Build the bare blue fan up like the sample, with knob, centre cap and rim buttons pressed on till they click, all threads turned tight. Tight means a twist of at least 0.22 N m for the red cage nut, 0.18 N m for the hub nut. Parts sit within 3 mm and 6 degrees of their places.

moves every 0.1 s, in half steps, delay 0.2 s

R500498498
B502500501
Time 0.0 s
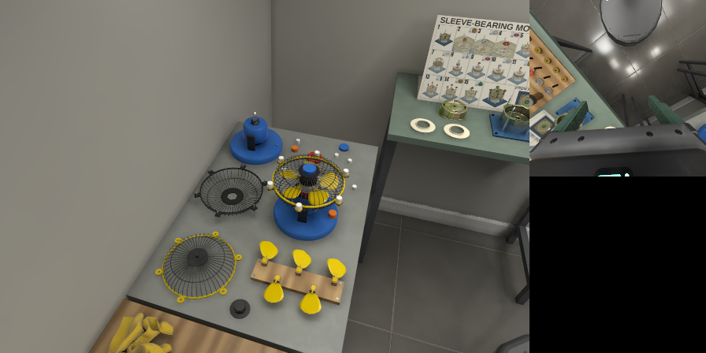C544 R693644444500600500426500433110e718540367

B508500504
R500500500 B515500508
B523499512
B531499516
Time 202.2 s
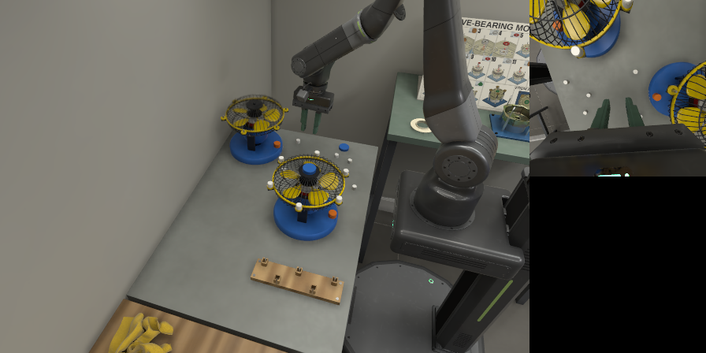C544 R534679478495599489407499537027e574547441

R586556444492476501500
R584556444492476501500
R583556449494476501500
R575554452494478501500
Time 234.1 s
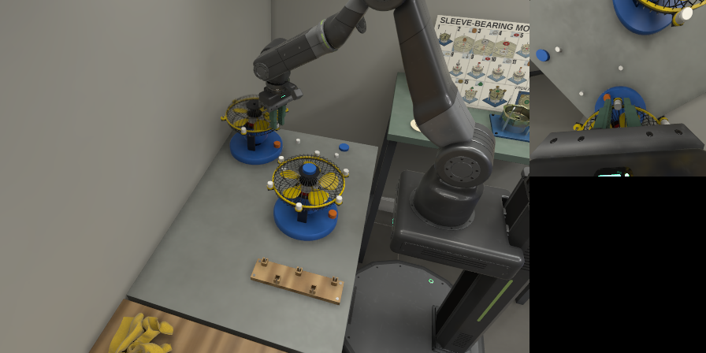C544 R505675488500600500426500433024e558555443

hold
R502486498
R504474502
R515478510
R524492517
R518506514
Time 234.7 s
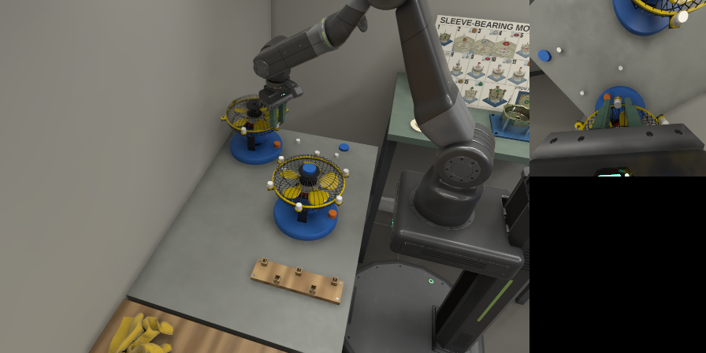C544 R506672488500600500426500433024e560554442

R507514505
hold
hold
R502502498
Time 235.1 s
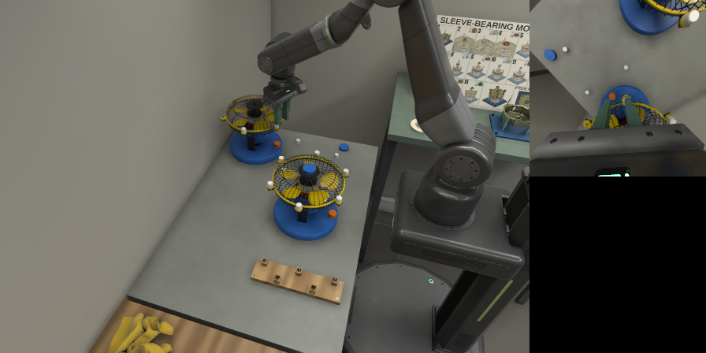C544 R508674491500600500426500433024e560554444

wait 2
R502508498
R502516498
R502522498
R502528498
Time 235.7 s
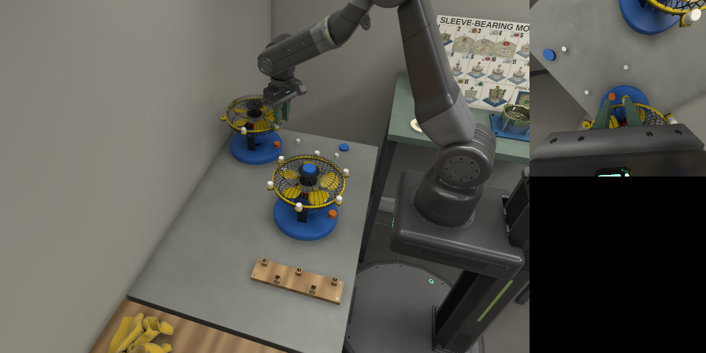C544 R508674491499600500426499433024e560554444

R502528498
hold
hold
R502506498502500496504
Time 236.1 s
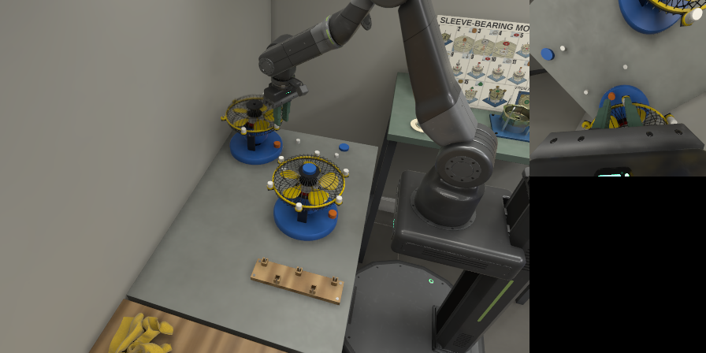C544 R508674491498600500426498433024e560554444

R506484497
R516470498
R532466500500496500500
R561486503500492500500
R583510505500490500500
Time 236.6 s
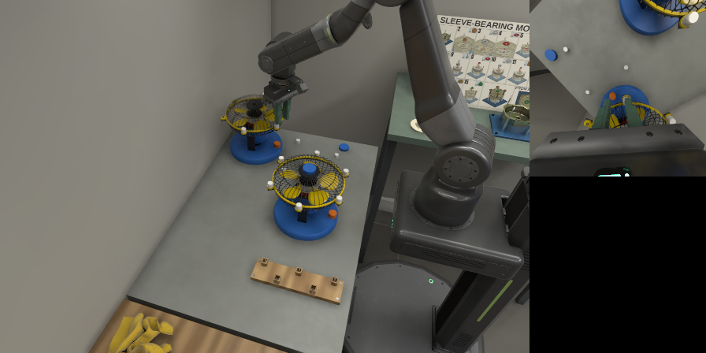C544 R509671491500600500426500433024e562553443

R595532506500488500500
R595548504500486500500
R589562504502486500500
R585568503502486498500
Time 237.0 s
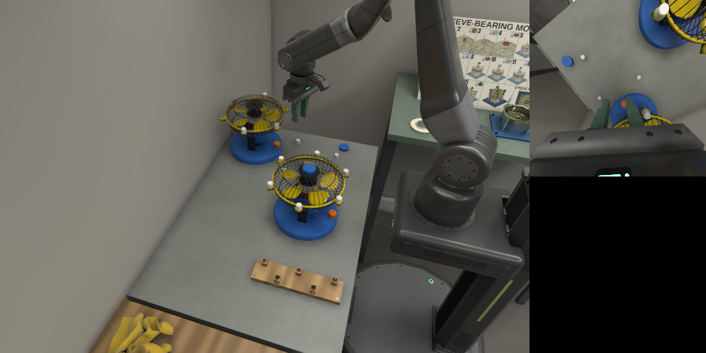C544 R528674492499600500432499427028e571549444

R583572503500486498500
R581572503500486500500
R577572504500488500500
R569568503500490500500
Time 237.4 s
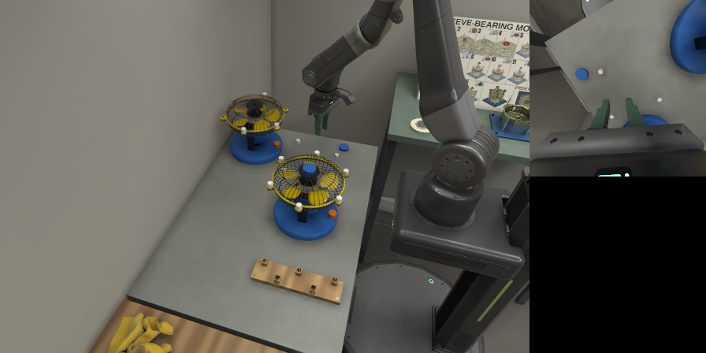C544 R545689493500600500440500420028e570552452

R547556503502492500500
R524540501502496500500
R508520497
R502506498
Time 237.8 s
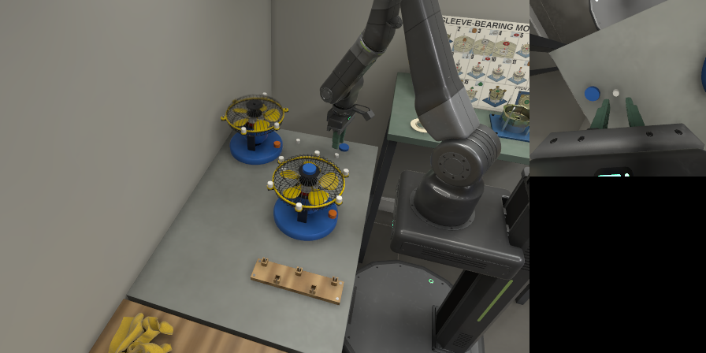C544 R558702494500600500445500416028e567558462

hold
hold
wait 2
R498498498
hold
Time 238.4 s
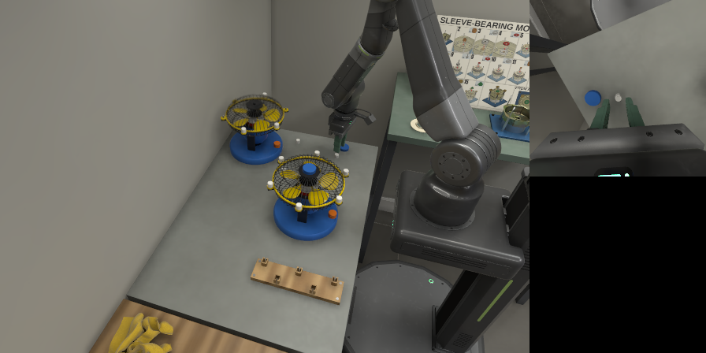C544 R558704494500600500445500416028e566559462

hold
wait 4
R502522498
R502544500
R500548500
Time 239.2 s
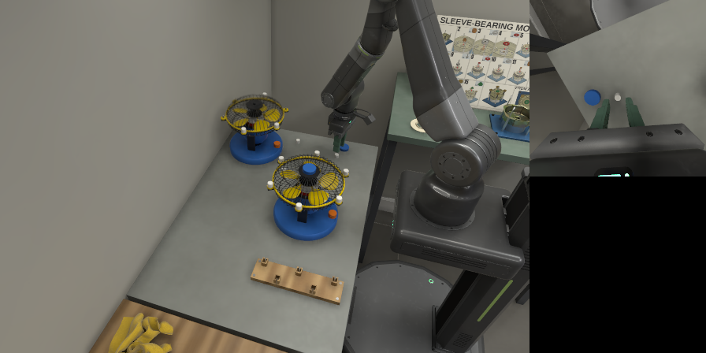C544 R558704494500600500445500416028e565560463

R500536498
R502518498500500500500
R502504498
hold
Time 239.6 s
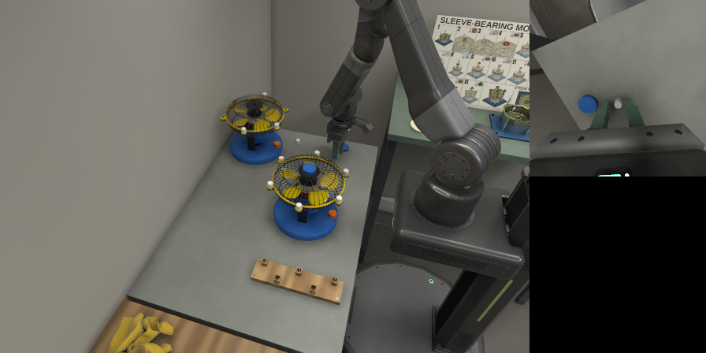C544 R558713494500600500445500416028e561565467

hold
R502498498500500500472
hold
hold
hold
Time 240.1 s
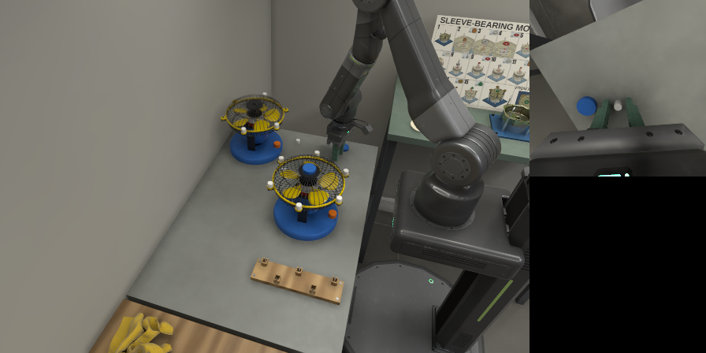C544 R558713494500600500445500416020e561566468

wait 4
R500492498
R498480500500498500500
R488456503500492500500
R477436509500486500500
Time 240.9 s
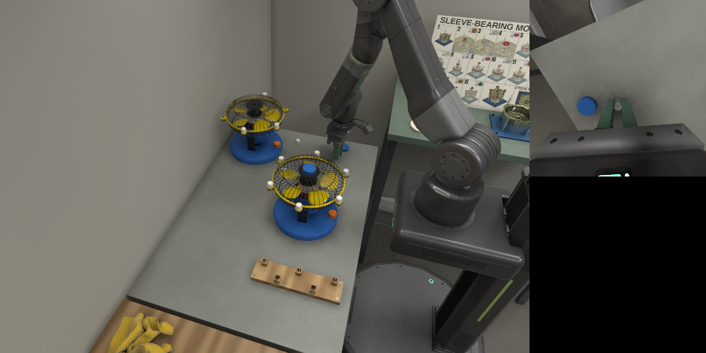C544 R558712494500600500445500416013e561565467

R462424516500478500500
R448420524500470500500
R443420526500466500500
R442422524500466500500
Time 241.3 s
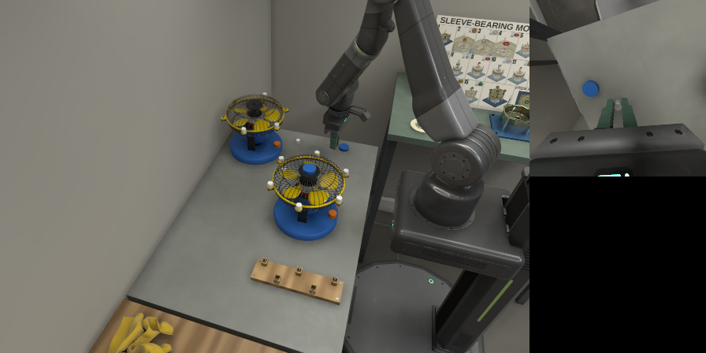C544 R551699497500600500457500410013e567556458

R442422524500466500500
R442422524500466500500
R439426527500466502500
R437432529500466502500
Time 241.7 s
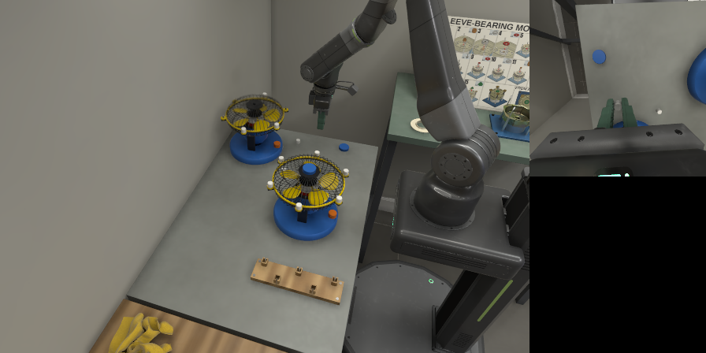C544 R539682503501600500481500402013e570552452

R431444532500466500500
R427458532500468500500
R433476528500472500500
R444492524502478502500
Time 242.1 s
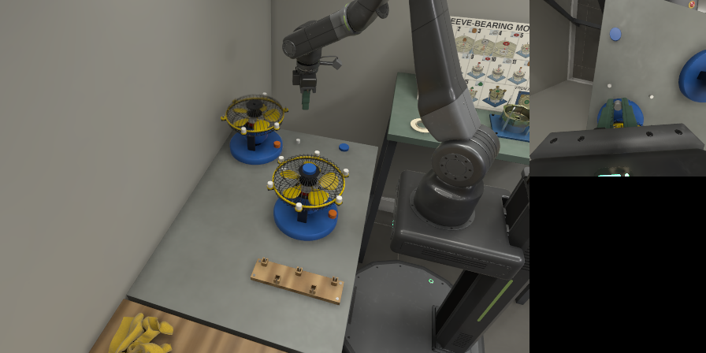C544 R526670509500600500503500400013e569552452

R465510514502486502500
R485520506
R496514500500498500500
hold
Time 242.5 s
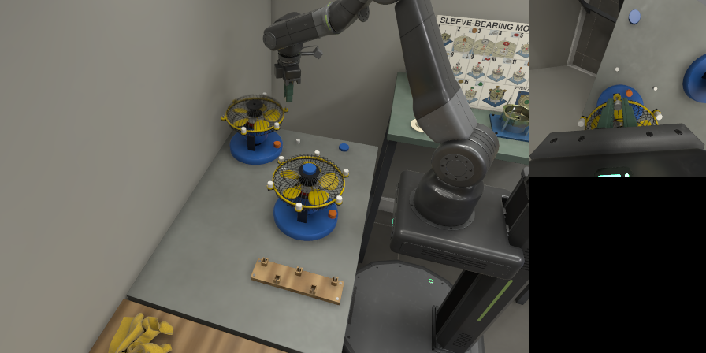C544 R514668514500600500520500402013e563557454

hold
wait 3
R504498498
hold
hold
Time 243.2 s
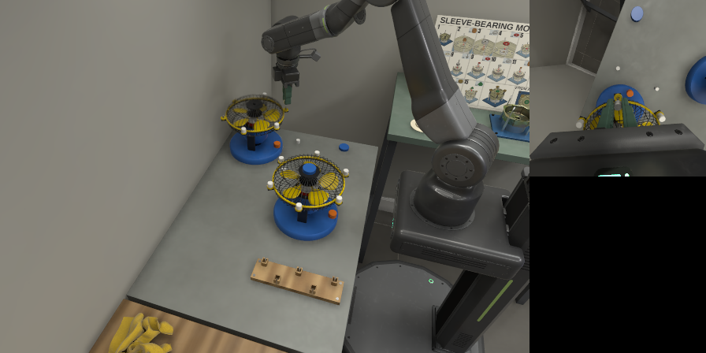C544 R514670514500600500520500402013e562558455

hold
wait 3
R502512498
R502524498
R500526498
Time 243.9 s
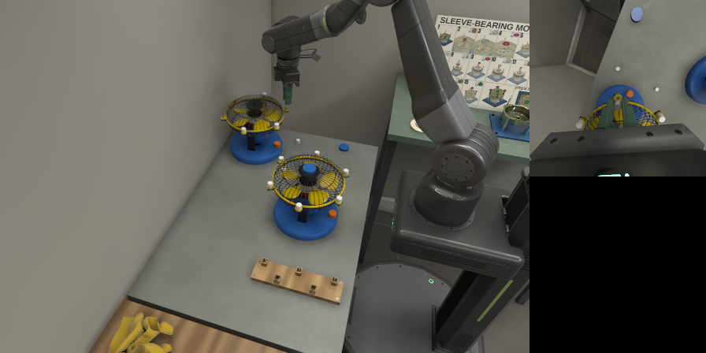C544 R514670514500600500520500402013e562558455

R500516498
R502506498
hold
hold
